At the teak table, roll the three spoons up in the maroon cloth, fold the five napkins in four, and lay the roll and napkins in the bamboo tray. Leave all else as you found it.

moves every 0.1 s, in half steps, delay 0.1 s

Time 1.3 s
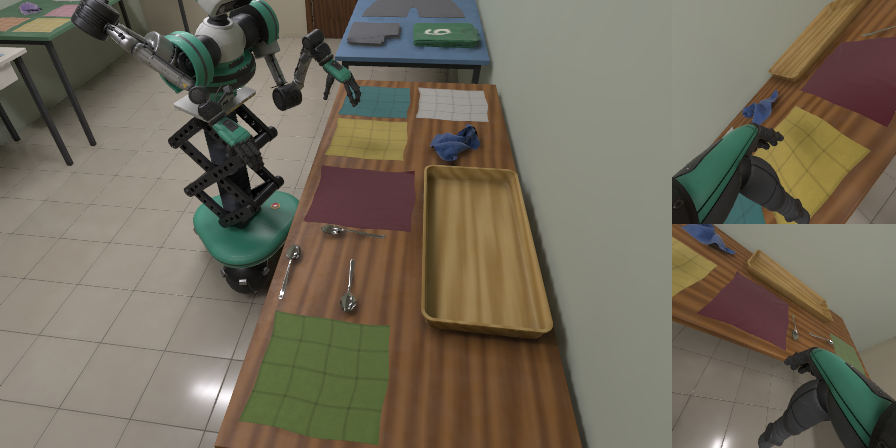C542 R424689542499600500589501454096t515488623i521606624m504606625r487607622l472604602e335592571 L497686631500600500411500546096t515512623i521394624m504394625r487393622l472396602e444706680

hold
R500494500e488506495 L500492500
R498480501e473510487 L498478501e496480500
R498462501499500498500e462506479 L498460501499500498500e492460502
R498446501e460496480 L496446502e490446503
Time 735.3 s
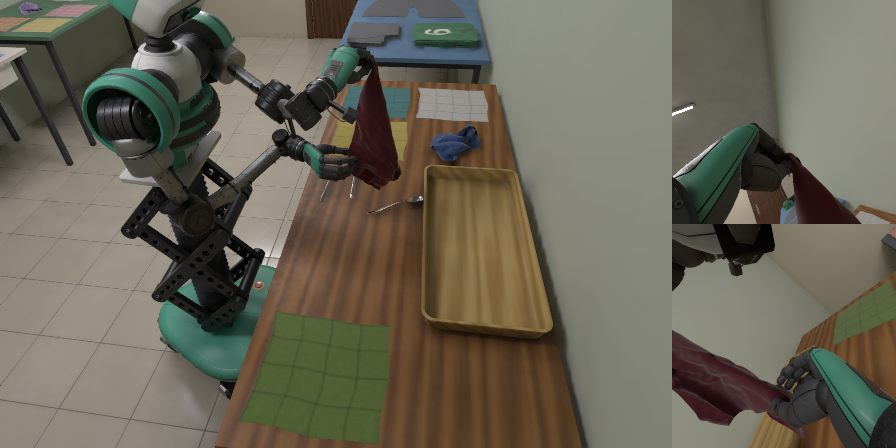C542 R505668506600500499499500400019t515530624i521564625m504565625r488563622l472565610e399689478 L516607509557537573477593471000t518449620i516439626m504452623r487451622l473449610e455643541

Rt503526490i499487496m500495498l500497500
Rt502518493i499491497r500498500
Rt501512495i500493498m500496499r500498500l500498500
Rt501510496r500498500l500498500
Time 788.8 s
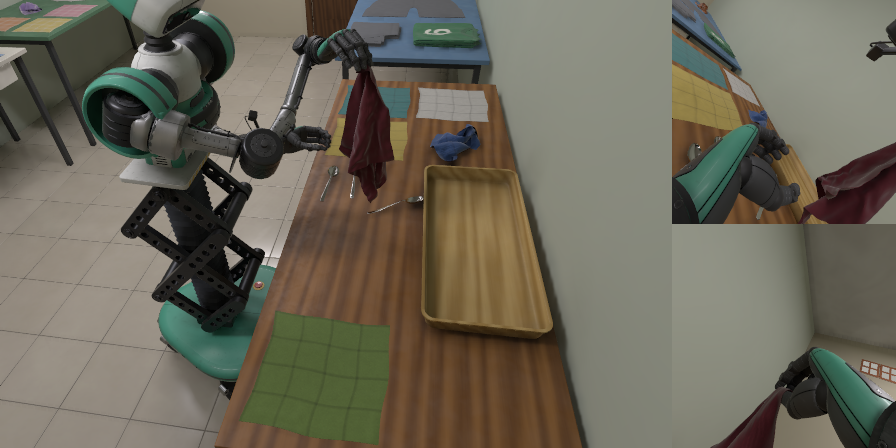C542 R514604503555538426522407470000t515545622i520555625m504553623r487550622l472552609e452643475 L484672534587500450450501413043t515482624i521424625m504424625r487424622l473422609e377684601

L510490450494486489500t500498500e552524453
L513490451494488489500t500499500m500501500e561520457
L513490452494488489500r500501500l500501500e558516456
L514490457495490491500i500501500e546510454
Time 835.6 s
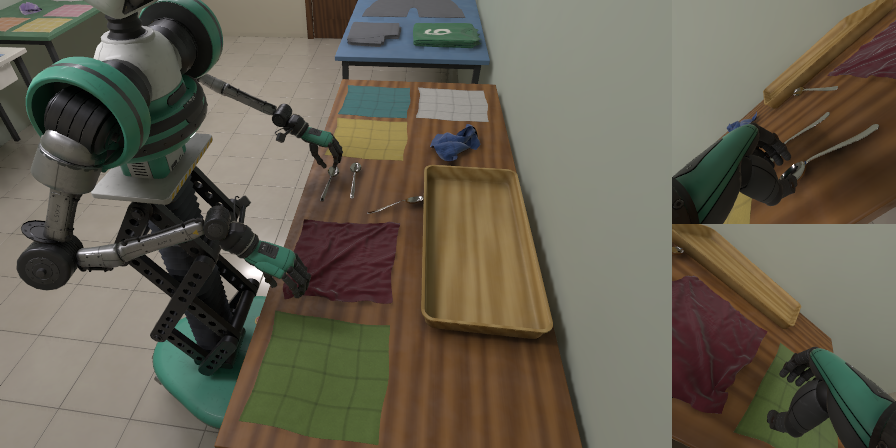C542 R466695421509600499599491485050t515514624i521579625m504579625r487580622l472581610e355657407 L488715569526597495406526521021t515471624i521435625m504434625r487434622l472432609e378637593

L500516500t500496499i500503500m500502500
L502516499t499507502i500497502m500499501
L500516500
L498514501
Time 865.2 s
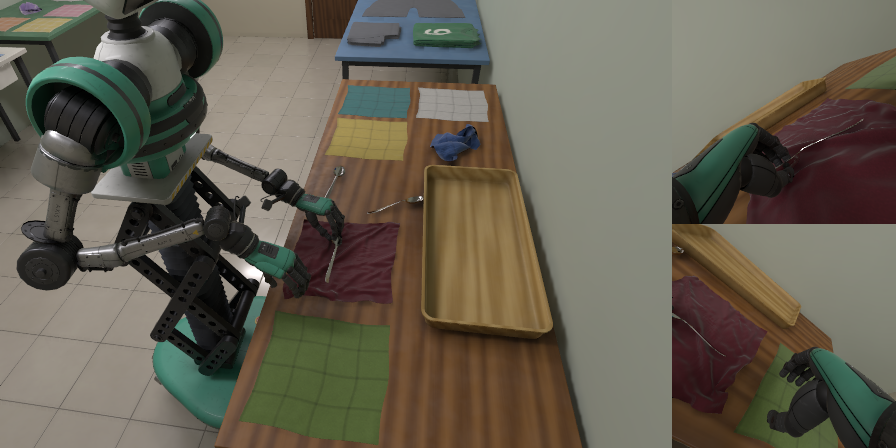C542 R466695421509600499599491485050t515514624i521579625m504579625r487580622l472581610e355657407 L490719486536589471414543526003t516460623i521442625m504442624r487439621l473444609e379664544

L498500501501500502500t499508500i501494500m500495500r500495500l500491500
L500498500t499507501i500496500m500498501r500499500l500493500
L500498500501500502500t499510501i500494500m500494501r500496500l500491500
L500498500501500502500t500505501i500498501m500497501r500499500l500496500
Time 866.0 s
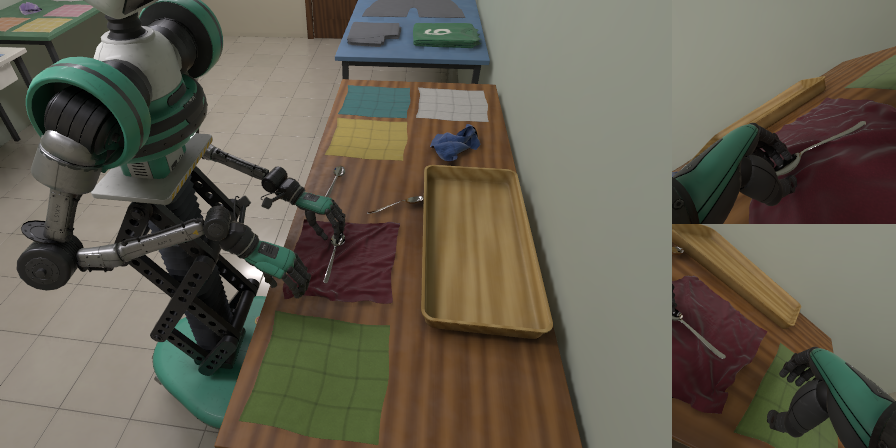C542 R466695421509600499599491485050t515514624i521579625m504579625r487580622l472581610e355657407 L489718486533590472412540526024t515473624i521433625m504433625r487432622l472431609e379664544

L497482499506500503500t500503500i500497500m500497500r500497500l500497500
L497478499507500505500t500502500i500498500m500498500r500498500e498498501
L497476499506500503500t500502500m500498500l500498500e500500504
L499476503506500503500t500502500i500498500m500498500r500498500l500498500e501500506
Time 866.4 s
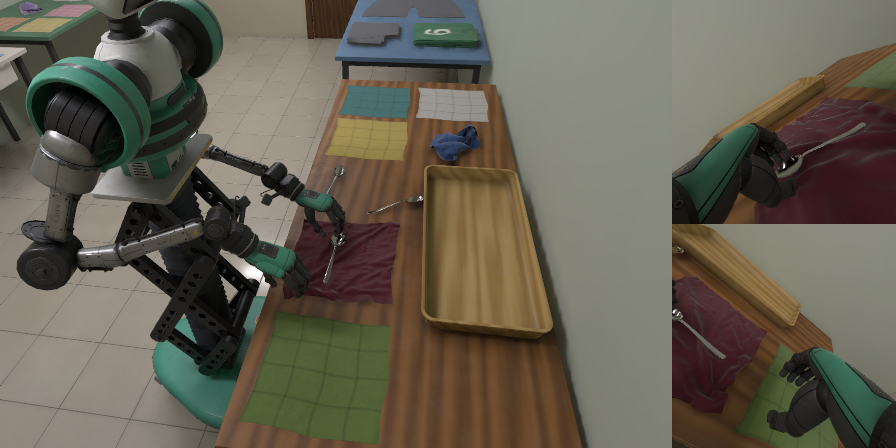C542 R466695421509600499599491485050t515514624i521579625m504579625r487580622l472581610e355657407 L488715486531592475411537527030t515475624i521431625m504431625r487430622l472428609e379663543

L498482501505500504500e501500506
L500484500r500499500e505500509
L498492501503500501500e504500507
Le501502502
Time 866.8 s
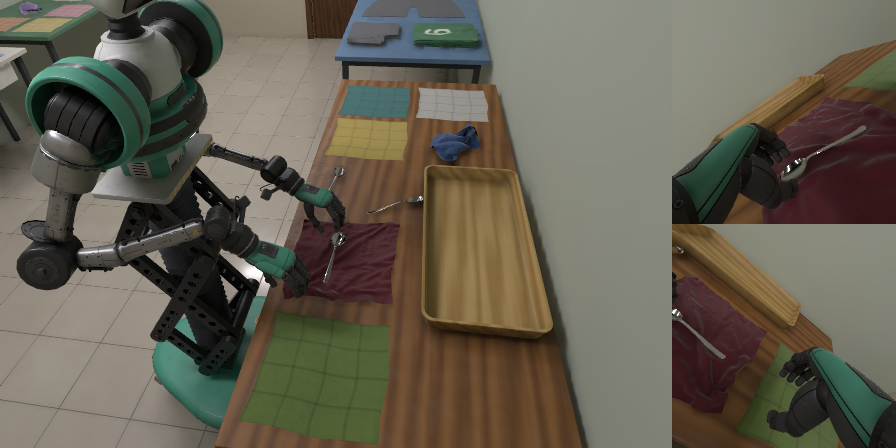C542 R466695421509600499598491485050t515514624i521579625m504579625r487580622l472581610e355657407 L488712486529593478410534528034t515477624i521429625m504429625r487428622l472426609e379663545

L500500500
hold
hold
L500500504t500501500e503500510
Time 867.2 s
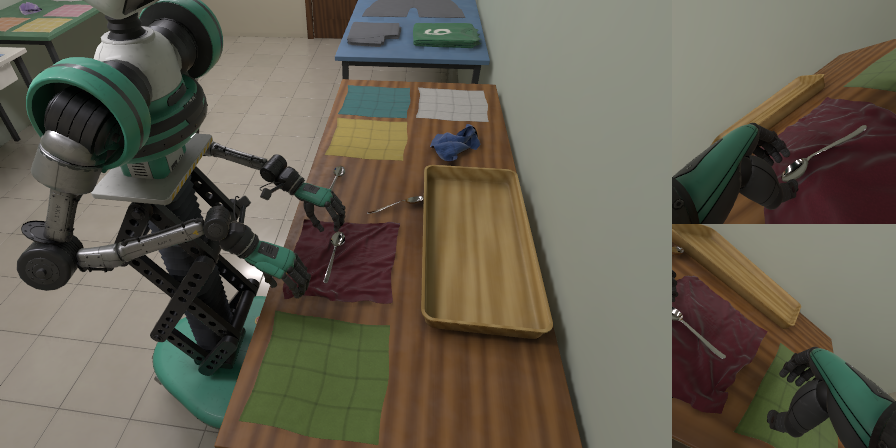C542 R466695421509600499599491485050t515514624i521579625m504579625r487580622l472581610e355657407 L488711487529593479411534529034t515477624i521429625m504429625r487428622l472426609e379664545

L502500512501498502500i500499500m500499500r500499500l500499500e509500522
L503498523e516498539
L504498534502500504500t500501500i500499500l500499500e518496552
L505498545503500505500e517494554
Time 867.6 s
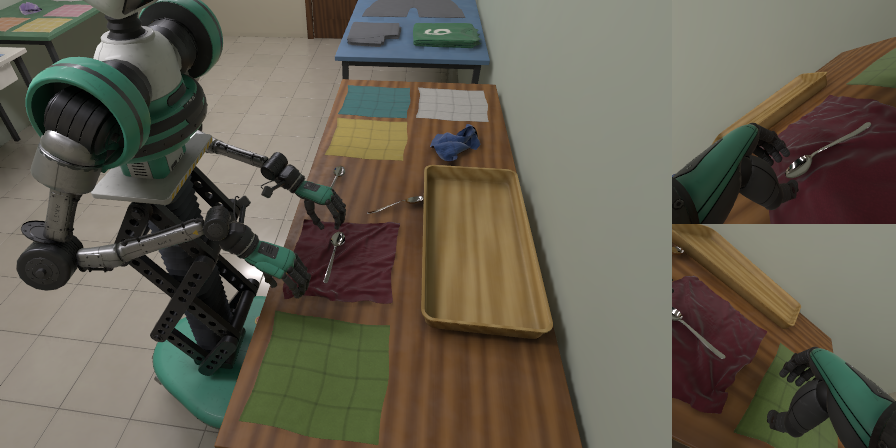C542 R466695421509600499598491485050t515514624i521579625m504579625r487580622l472581610e355657407 L488711490528594480410533528035t514478624i521428625m504428626r487427622l472426609e380664549

L508498554503500505500t501502501i500499500m500499500r500499500l500499500
L508498563505498504500
L508500571505498506500r500499500l500499500
L509500577506498508500
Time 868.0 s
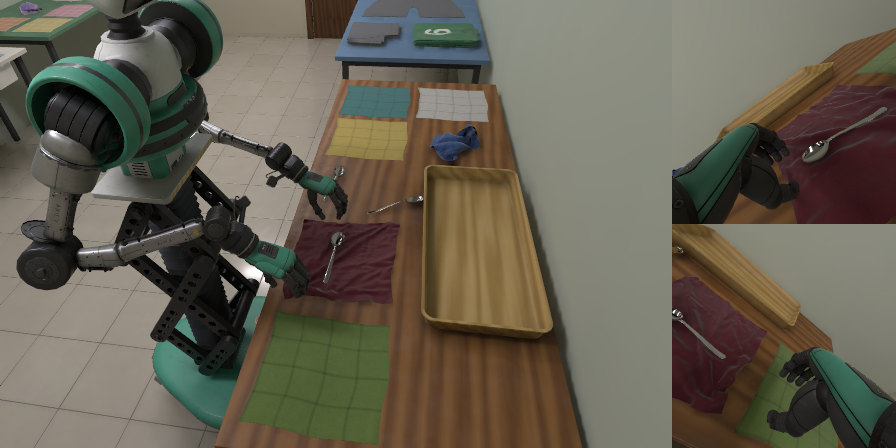C542 R466695421509600499599491485050t515514624i521579625m504579625r487580622l472581610e355657407 L489711501525595483409529528038t515480625i521427625m503427626r487426622l472425610e383662560

L511498582506498508500i500499500m501499500r500499500l500499500
L511500587506498508500
L511498589505498509500t500501500m500499500r500499500l500499500
L511498591505500509500
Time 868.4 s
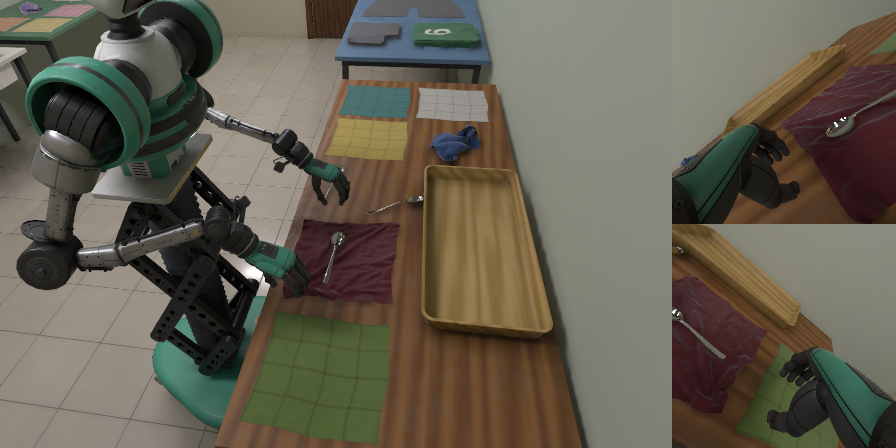C542 R466695421509600499599491485050t515514624i521579625m504579625r487580622l472581610e355657407 L491711518520597487407523528039t515480625i521426625m504426626r487425622l472424610e386658572

L512498593507500510500i500499500m500499500r500499500l500499500
L512498593507498510500
L511500591506498508500t500501500i500499500m500499500r500499500l500499500
L510500587506498508500
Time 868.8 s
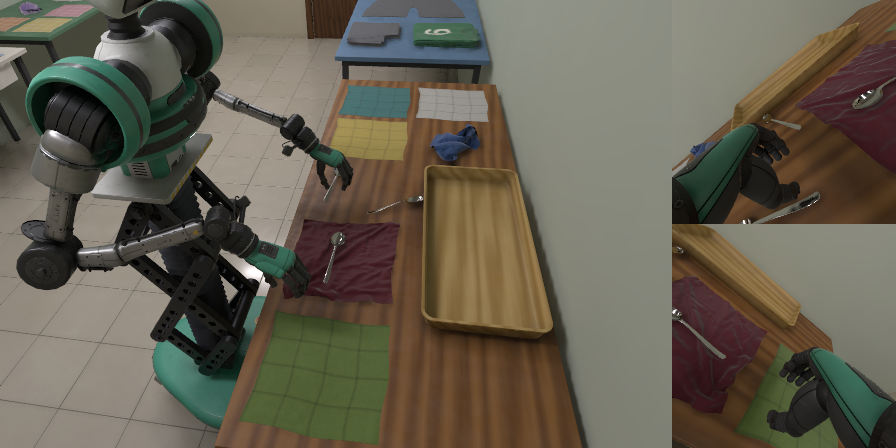C542 R466695421509600499599491485050t515514624i521579625m504579625r487580622l472581610e355657407 L493711537513599491405516528041t515481625i521425626m504425626r487425622l472423610e390649586

L510500585506498508500t500502500i500499500m500499500r500499500l500499500
L509498581506498508500
L509498574506498508500i500499500m500499500r500499500l500499500
L507498566505498506500
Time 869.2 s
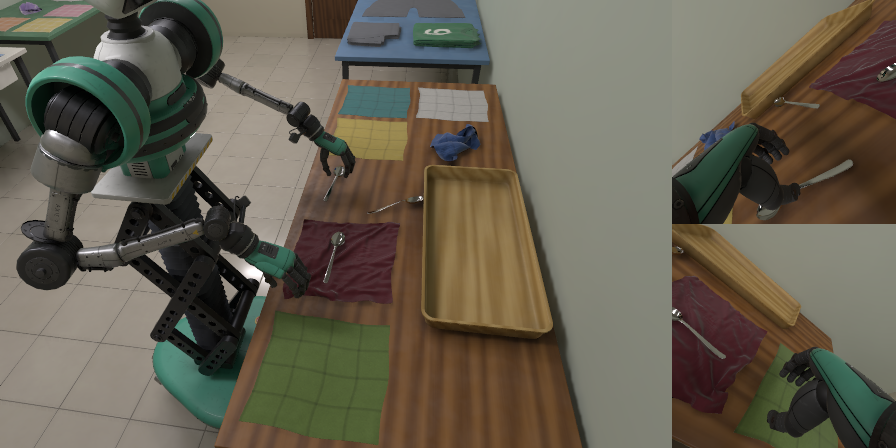C542 R466695421509600499599491485050t515514624i521579625m504579625r487580622l472581610e355657407 L495711554508600495404510528043t515482625i521424626m504424626r487424622l472422610e394640596

L508500559505498504500i500499500m500499500r500499500l500499500
L506500551505500504500
L505500540503500505500t500501500r500499500l500499500
L501500529502500504500
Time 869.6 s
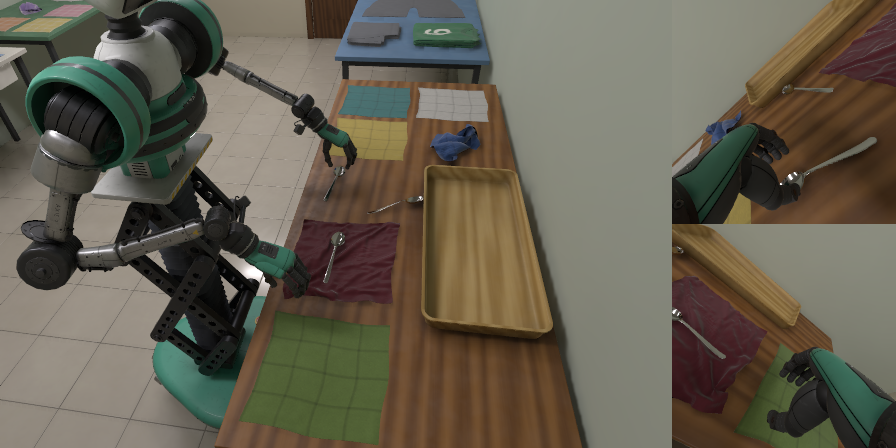C542 R466695421509600499599491485050t515514624i521579625m504579625r487580622l472581610e355657407 L496711565505600498404505527044t515483625i521423626m504423626r487423622l472421610e397633601

L501500520
hold
hold
hold
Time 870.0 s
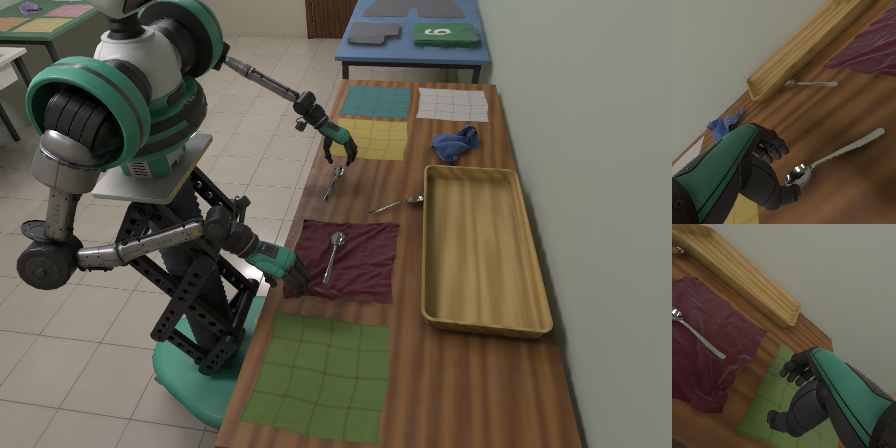C542 R466695421509600499599491485050t515514624i521579625m504579625r487580622l472581610e355657407 L496711569504600499404504527045t515483625i521423626m504423626r487422622l472421610e399629603

L500502500
L500506500
L500512500
L499516498
L500520500499502498500
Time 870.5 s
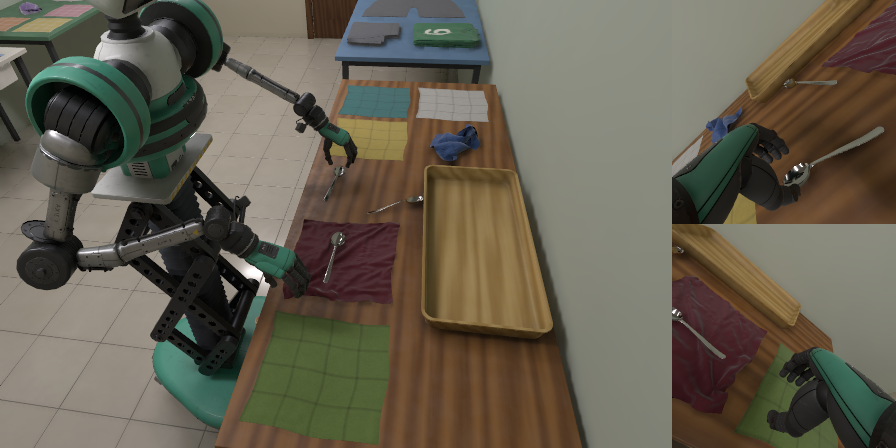C542 R466695421509600499599491485050t515514624i521579625m504579625r487580622l472581610e355657407 L496713569504600499404504527045t515483625i521423626m504423626r487422622l472421610e399630603

L500522500
L500522500501502497500
L500522500500500496500
L500522500
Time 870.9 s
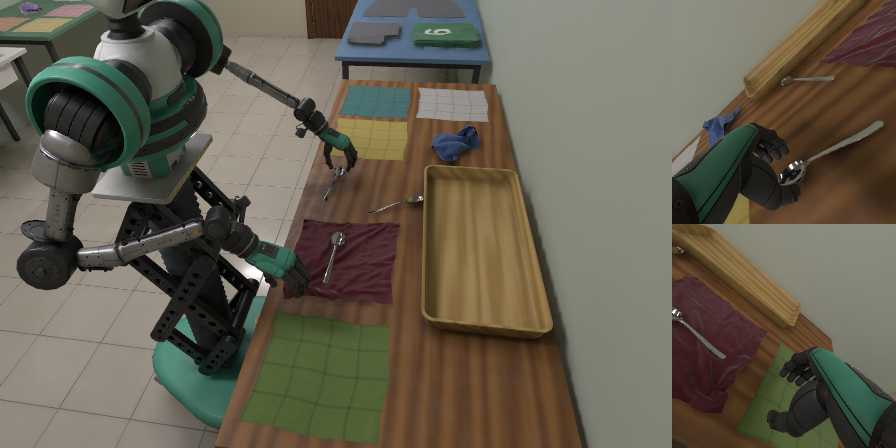C542 R466695421509600499599491485050t515514624i521579625m504579625r487580622l472581610e355657407 L496717568505600498404505528045t515483625i521423626m504423626r487422622l472421610e400632602

L500518500
L500514500
L498510501
hold
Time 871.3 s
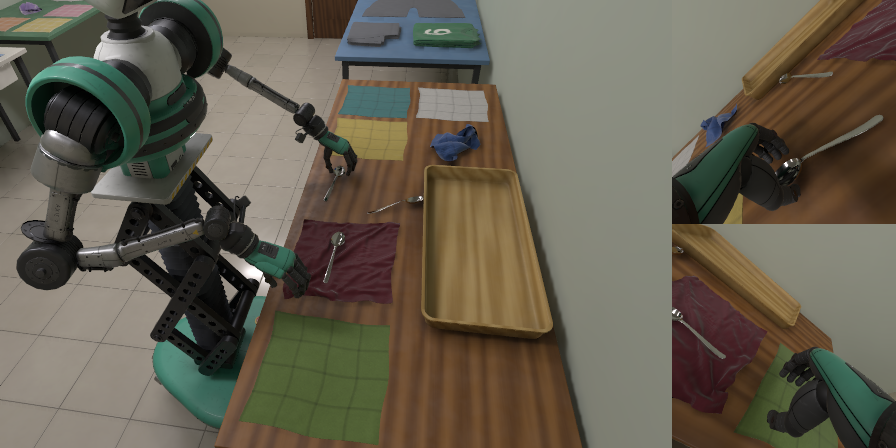C542 R466695421509600499599491485050t515514624i521579625m504579625r487580622l472581610e355657407 L496721569506600498404507528045t515483625i521423626m504423626r487422622l472421610e399634600

L500500500499502498500
Lt500498500i500501500m500501500r500502500l500501500
L500500500500500500500
hold
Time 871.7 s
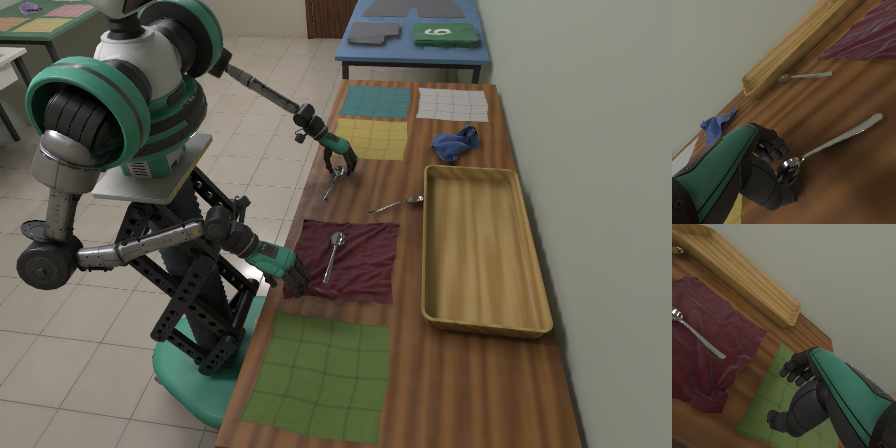C542 R466695421509600499599491485050t515514624i521579625m504579625r487580622l472581610e355657407 L496721569507600498405507529044t515483625i521424626m504424626r487423622l472421610e400634600

Lt500497500i500501500m500501500r500503500l500503500
Lt501492498i500504499m500502499r500502500
Lt501488498i499506499m500504499r500504500l500504500
Lt501486497i499508499m500505499
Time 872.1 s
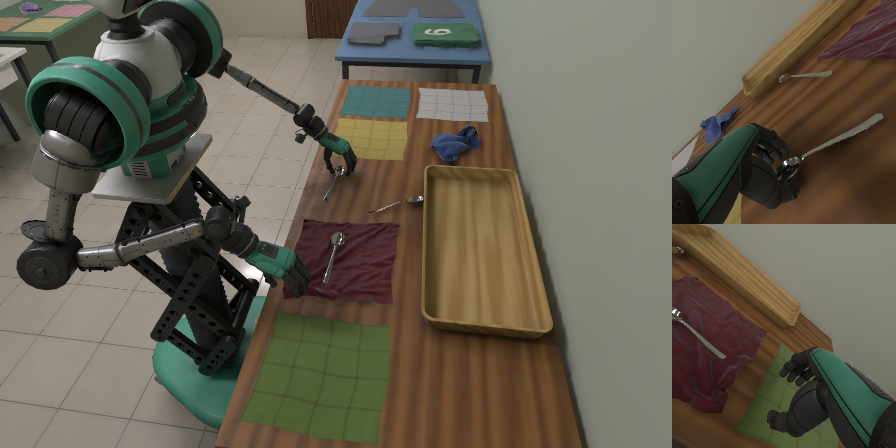C542 R466695421509600499599491485050t515514624i521579625m504579625r487580622l472581610e355657407 L496721569507600498404507529037t515477624i521426625m504425625r487426622l472424610e400634600

Lt499502500i500499500m500499500r500502500
Lt499500500i500501500m500501500
Lt500496500i500503500m500503500r500505500l501505500
Lt501489498i500507499m500505499
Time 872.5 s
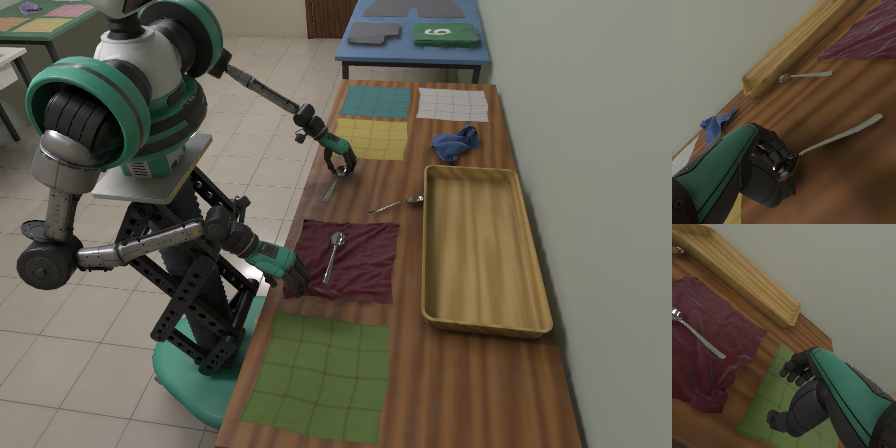C542 R466695421509600499599491485050t515514624i521579625m504579625r487580622l472581610e355657407 L496721569507600498404507529030t515473623i521429625m504427625r487428622l472426610e400634600

hold
Lt500492498i500505499m500504499r500502500l500502500
Lt500497499i500502500r500503500l500503500
Lt500498500i500502500r500504500l500504500
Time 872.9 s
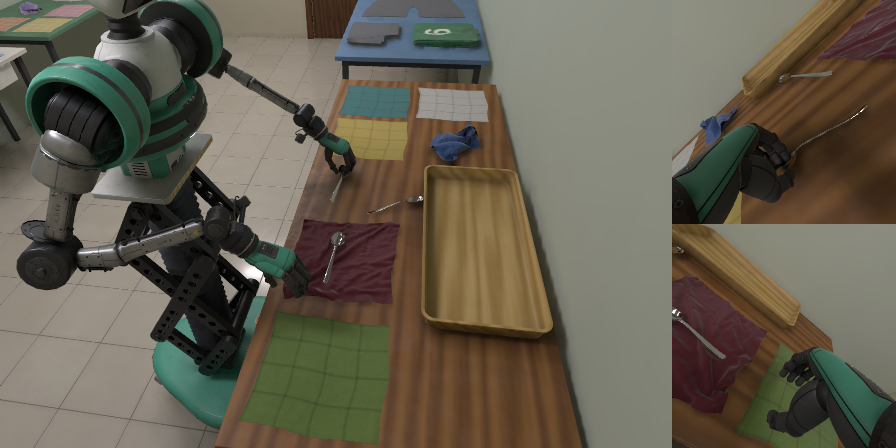C542 R466695421509600499599491485050t515514624i521579625m504579625r487580622l472581610e355657407 L496721569507600498404507529013t516462621i521437624m504432624r487433622l473431610e400634600

Lm500502500
Lt500498500i500502500
Lt500497499i500502500m500502500r500502499l500502500
Lt500496499i500503500m500502500
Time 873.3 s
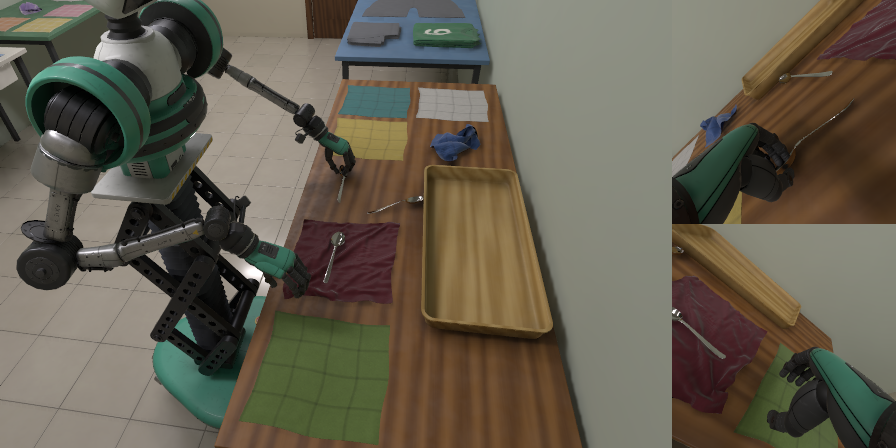C542 R466695421509600499599491485050t515514624i521579625m504579625r487580622l472581610e355657407 L496721569507600498404507529010t516462622i521438624m504435624r487436622l473435610e400634600

Lt500496499m500502500l500502500
Lt500495499i500504499
Lm500502500l500502500
Lt500492497i500506498m500502500
